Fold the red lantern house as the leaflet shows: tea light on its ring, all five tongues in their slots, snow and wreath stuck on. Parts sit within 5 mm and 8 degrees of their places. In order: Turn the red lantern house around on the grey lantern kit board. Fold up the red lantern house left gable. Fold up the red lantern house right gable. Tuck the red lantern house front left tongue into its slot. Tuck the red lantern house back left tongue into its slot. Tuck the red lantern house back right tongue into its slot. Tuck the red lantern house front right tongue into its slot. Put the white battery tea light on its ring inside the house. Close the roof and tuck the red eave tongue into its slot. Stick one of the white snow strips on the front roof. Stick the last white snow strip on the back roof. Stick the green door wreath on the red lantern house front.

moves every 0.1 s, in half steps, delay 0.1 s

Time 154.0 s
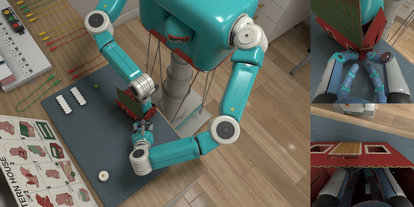C562 R496748372499600497509497400000t500497623i506500623m500504623r494500623e453683431 L497742354501557582571442539025t500519623i519500623m500481623r481500623e564694333

hold
L499498503500496500500t500501499
L499498503500492500500
L502498503500488500500e522498490
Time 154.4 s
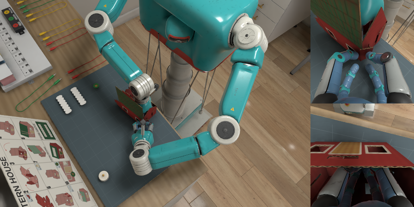C562 R496748372499600497509497400000t500497623i506500623m500504623r494500623e453683431 L497742354501557582571442540025t500519623i519500623m500481623r481500623e564695333

L502498503500484500500
L504498502500482500500
L504498502500482500500t500499500i496500499m500504498r504500499
Lt500498499i493500497m500506497r506500498
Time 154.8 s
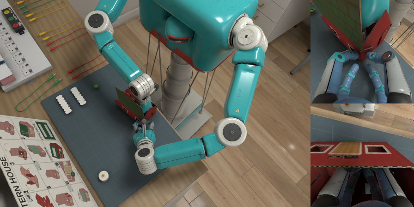C562 R496748372499600497509498400000t500497623i506500623m500504623r494500623e453683431 L497742355490557581565442549025t500519622i520500623m500481623r481500623e571695330

Li495500498m500505498r504500499
Lr503500499
Lt500499500
hold
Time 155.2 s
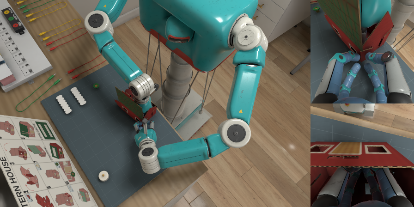C562 R496748372499600497509497400000t500497623i506500623m500504623r494500623e453683431 L497741355488557581564442551018t500518621i515500622m500486621r486500622e572695330

L501500502500494500500
L504500502500484500500
L504498502500482500500i499500500
L504498502500486500500m500499500r499500500
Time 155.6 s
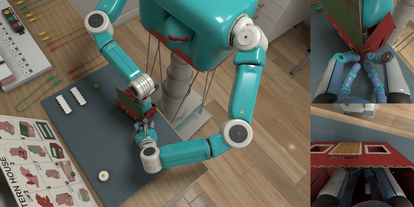C562 R496748372499600497509498400000t500497623i506500623m500504623r494500623e453683431 L498742355482557580560442555017t500517621i515500621m500486621r486500621e576695330

L502498503500490500500t500501501i501500501m500498501r498500501
L501498502500492500500i502500501
L501498502501494502500t500502501m500497501r498500501
Li502500501r498500501
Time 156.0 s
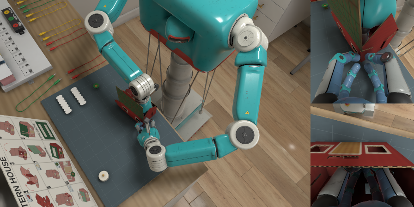C562 R496748372499600497509498400000t500497623i506500623m500504623r494500623e453683431 L498742356477558578556442559018t500517622i515500622m500485622r485500622e580696329

Lt500503502i503500501m500496501r496500501
Lt500504502i503500501
Lm500498501
Lt500505502
L500498500
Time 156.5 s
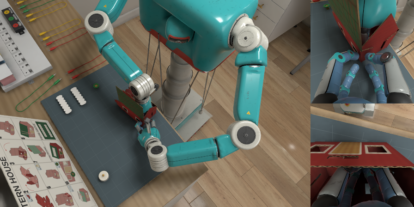C562 R496748372499600497509498400000t500497623i506500623m500504623r494500623e453683431 L498742356476557578556442559023t500517622i519500623m500481623r481500623e580696329

Lt500505502
Lt500505502
hold
hold
L499498503t500504502
L498498504
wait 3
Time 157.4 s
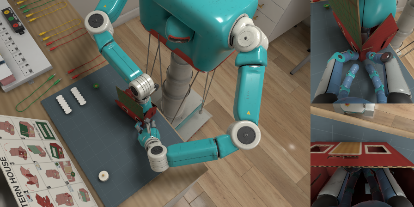C562 R496748372499600497509498400000t500497623i506500623m500504623r494500623e453683431 L498742355476557578556442559025t500519623i519500623m500481623r481500623e580696329

Rt500528476i463500463m500464463r538500463 L514488493492486496500t500496501i495500500m500505500r505500500
Rt500518485i472500476m500474476r528500476 L533478481483472492500t500495500
Rt500500496i494500493m500495493r506500493 L549466472473464489500t500493499i495500500m500506500r505500500
R503514508t500487500i510500500m500511500r490500500 L551460476467468486500t500492499i495500500m500506500r506500500
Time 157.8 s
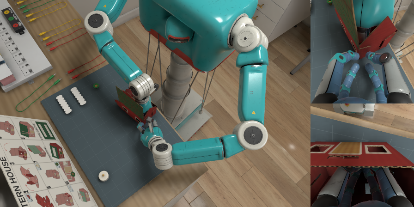C562 R496748372499600497509497400000t500497623i506500623m500505623r494500623e453683431 L501740354470562572548445568020t500517624i516500623m500483624r483500623e587692328

R498488516504500499500t500487501i511500501m500512501r489500501 L538456496460496490500i495500500m500506500r506500500
R491452525504502499500t500489503 L525456517456528491500t500495500i495500500m500506500r506500500
R487410530t500494502i506500502r494500502 L516458528453542490500t500495500i494500500m500506500r506500500
R483390540t500498501 L515460531453546490500t500495500i494500500m500506500r506500500
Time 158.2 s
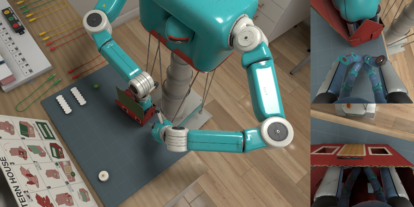C562 R495744375499600499509499400017t500484622i515500622m500515622r485500622e451682432 L509732352472582550542463583006t500509623i511500624m500490624r489500624e596678324

R482400563 L517460532455546489500t500495499i494500499m500506499r506500499
R475426586500502500500 L515460533455546489500t500497498i495500497m500505497r505500497
R466458594502510496500e429488559 L513460534453546490500t500494496i491500495m500509495r509500495
R467482587505522489500e433504566 L509462535456548491500t500494497i492500496
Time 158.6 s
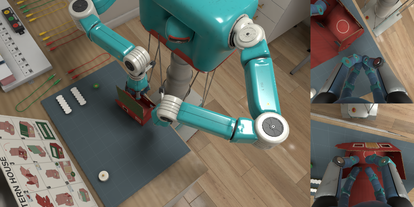C562 R490725387500600499508499400021t500482623i517500623m500517623r483500623e438673439 L513724357492597525567487573001t500507624i508500624m500493625r492500625e587669323

R472496559507540481500e447520561 L490472540468552495500
R477504530507554474500e462530554 L466482547482558498500
R481506515507560471500 L445492551492562498500
R482506512509560470500 L433500551496562501500
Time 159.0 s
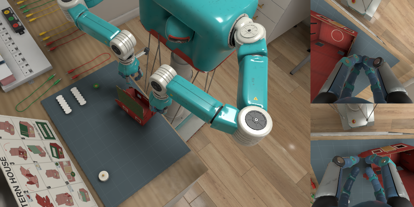C562 R484723400513599501481503402021t500482624i517500623m500517623r483500623e427676451 L511718365500600501590500543000t500506624i508500624m500493624r492500624e571664324

R483506514509560470500 L426520551497550502500
R483506514507560471500 L426544547498534504500r508500496
R483506514506560472500 L446578531499516503500t500495497
R483506514507562471500 L472602512498504501500i493500496e473554520
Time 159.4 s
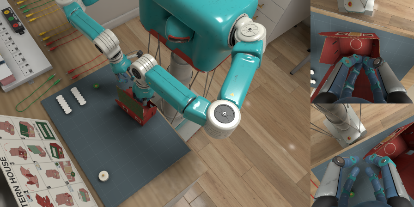C562 R481725403534594496442518420021t500482624i517500623m500517623r483500623e421684463 L496723375499600499600501508000t500506624i508500624m500493624r492500624e552667330

R484506515507560471500 L489592502m500507496r507500496
R484506515506560470500 L497570499
R484506515506560470500 L500544500
R484508515507562471500 L503530501
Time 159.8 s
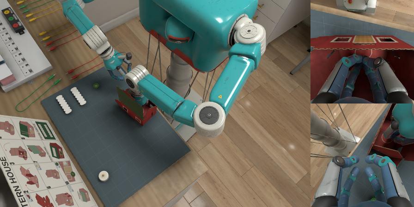C562 R477726405549585482419537454021t500482624i517500623m500517623r483500623e417691478 L491742376499600498600501506000t500506624i508500624m500493624r492500624e548678334

R487510513507562471500 L503514501
R494516509506556472500
R509528496503536483500 Li494500497
R522536486503516493500 Lt500496498
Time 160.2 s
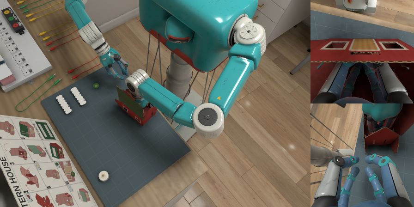C562 R474728407554576464417556494021t500482624i517500623m500517623r483500623e417698493 L491746376499600498600502506000t500506624i508500624m500493624r492500624e549680334

R518524488
R507508496
Lr506500497
hold
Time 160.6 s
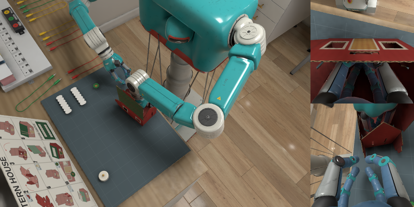C562 R477734405554574461419559500021t500482624i517500623m500517623r483500623e420703492 L491746376498600498600502506000t500506624i508500624m500493624r492500624e549680334

hold
L500504500
L501508502
L501506502
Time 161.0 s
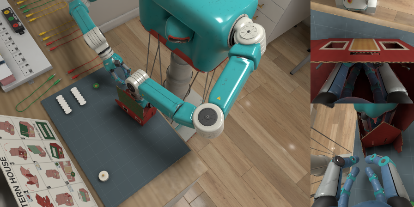C562 R477734405554575461419559500021t500482624i517500623m500517623r483500623e420703492 L491747376498600498600502506000t500506624i508500624m500493624r492500624e549680334

Lt500486490i480500486m500521485r521500485
Lt500476481i467500471m500534470r534500470
R501498502 Lt500471475i462500461m500539460r539500460
R503500501502502499500 Lm500538461r538500462
R503506498510514493500 L503506501i463500463m500537462
